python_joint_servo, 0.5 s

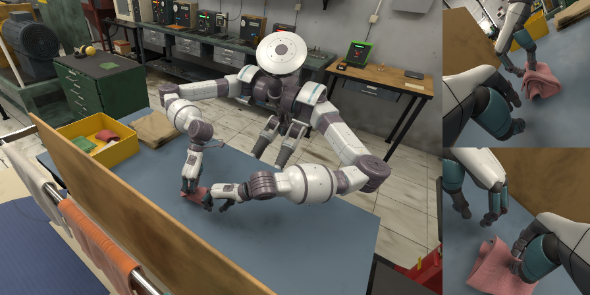R joints 124 36 -84 104 58 -73 57, 813 -15 71, 0 0 -100, 97 26 0, 7, tips 21 46 152, 30 73 154, 6 73 154. L joints 119 50 -80 94 107 -49 -29, 826 122 65, 8 -19 -98, -42 89 -21, 24, tips 22 -36 153, 30 -80 154, 6 -81 154. Torso joints 266. Base. Camera 1312 462 825, -65 -45 -61, -60 80 5
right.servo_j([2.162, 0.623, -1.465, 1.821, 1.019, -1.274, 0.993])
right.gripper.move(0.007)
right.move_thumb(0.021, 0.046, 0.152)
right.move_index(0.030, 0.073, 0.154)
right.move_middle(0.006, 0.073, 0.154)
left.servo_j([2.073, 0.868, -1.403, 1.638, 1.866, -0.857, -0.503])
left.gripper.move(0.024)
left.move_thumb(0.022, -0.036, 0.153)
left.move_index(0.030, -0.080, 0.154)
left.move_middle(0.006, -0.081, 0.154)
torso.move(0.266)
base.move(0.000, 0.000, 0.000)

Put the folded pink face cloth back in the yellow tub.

right.servo_j([2.188, 0.644, -1.464, 1.862, 0.979, -1.273, 1.039])
right.gripper.move(0.000)
right.move_thumb(0.025, 0.071, 0.142)
right.move_index(0.029, 0.055, 0.147)
right.move_middle(0.007, 0.064, 0.150)
left.servo_j([2.075, 0.868, -1.402, 1.639, 1.866, -0.858, -0.502])
left.move_thumb(0.021, -0.037, 0.153)
left.move_middle(0.006, -0.080, 0.154)
torso.move(0.265)
